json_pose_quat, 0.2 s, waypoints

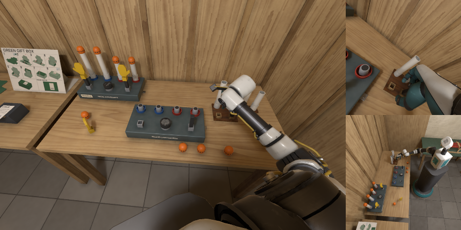R 459 -512 185, 2 -3 -100, 86 -52 3, 23, tips 15 20 124, 15 73 125, 6 43 74, -10 40 66, -21 39 59. Base. Head -25 48. Camera 65 -39 721, 60 -28 -75, -42 -91 0
{"arm": {"position": [0.459, -0.512, 0.185], "rotation": [0.018, 0.871, 0.491, 0.000], "gripper": 0.023, "thumb": [0.015, 0.020, 0.124], "index": [0.015, 0.073, 0.125], "middle": [0.006, 0.043, 0.074], "ring": [-0.010, 0.040, 0.066], "little": [-0.021, 0.039, 0.059]}, "base": [0.000, 0.000, 0.000], "head": [-0.435, 0.839]}

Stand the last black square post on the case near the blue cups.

{"arm": {"position": [0.459, -0.571, 0.170], "rotation": [0.017, 0.872, 0.490, 0.002], "gripper": 0.024, "index": [0.016, 0.073, 0.125], "little": [-0.021, 0.039, 0.060]}}
